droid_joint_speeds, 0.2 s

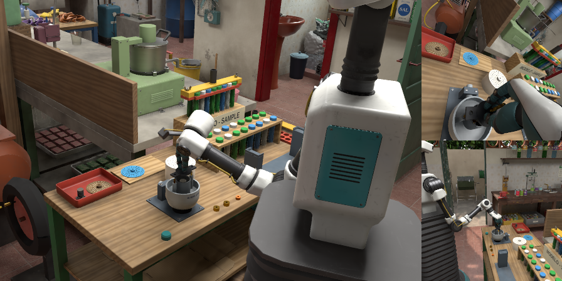R joints 11 11 106 -21 -94 52, 444 -371 168, 1 -2 -100, 54 -84 2, 5, tips 15 38 124, 24 56 126, 6 58 125, -10 43 56, -22 42 51. Torso joints 447. Base. Camera 47 845 881, 22 -87 -43, -96 -28 6

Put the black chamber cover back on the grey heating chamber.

[-0.01, -0.01, 0.00, -0.01, 0.01, 0.00, 1.00, 0.000, 0.000, 0.000, 0.000, 0.000, 0.000, 0.000, 0.000, 0.000, 0.000, 0.000, 0.000, 0.000, 0.000, 0.000, 0.000, 0.000, 0.000, 0.00]
